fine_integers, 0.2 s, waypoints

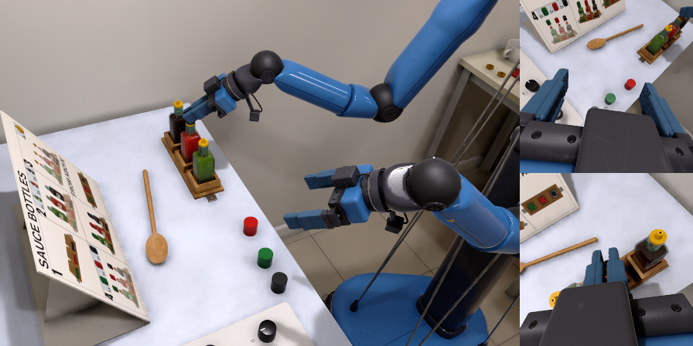R 644 -456 156, 70 -33 -63, -42 -91 0, 8. L 614 -18 272, 51 -65 -57, -79 -62 0, 94. Base. Camera 998 424 876, -40 -61 -69, -88 48 8
64388,-45641,15593,26188,-5765,12416,821,61400,-1764,27193,22255,-10812,11611,9400,0,0,0

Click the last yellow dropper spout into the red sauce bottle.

64400,-45640,15856,26188,-5756,12425,30,61351,-1720,27252,22249,-10812,11622,9400,-14,-6,-1
